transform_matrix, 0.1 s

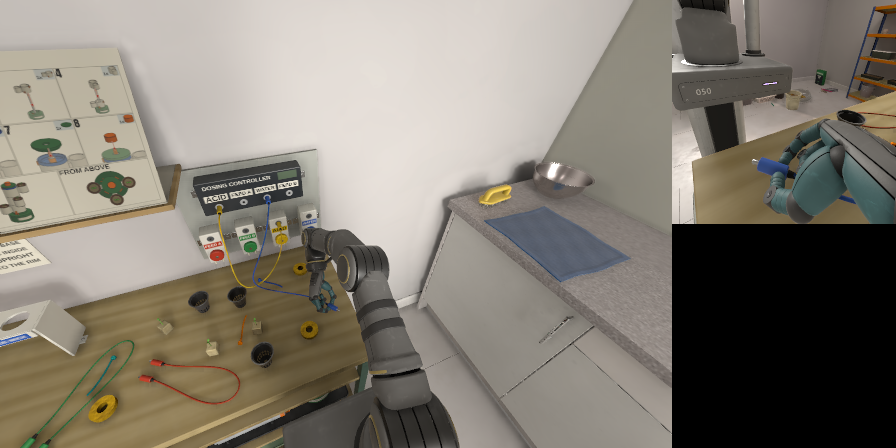R 414 2 72, -52 -40 -76, -61 79 1, 3, tips 15 27 90, 16 48 93, 6 37 53. Base. Head -20 40. Camera 20 130 744, 72 -26 -64, -34 -94 0
matrix: -0.597 -0.611 -0.521 0.414 -0.466 0.792 -0.395 0.002 0.653 0.007 -0.757 0.072; gripper: 0.003; thumb: 0.015 0.027 0.090; index: 0.016 0.048 0.093; middle: 0.006 0.037 0.053
base: 0.000 0.000 0.000
head: -0.350 0.697

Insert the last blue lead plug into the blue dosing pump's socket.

matrix: -0.734 -0.322 -0.597 0.414 -0.208 0.945 -0.254 0.002 0.646 -0.062 -0.761 0.114; gripper: 0.000; thumb: 0.016 0.037 0.086; index: 0.017 0.037 0.086; middle: 0.006 0.038 0.053
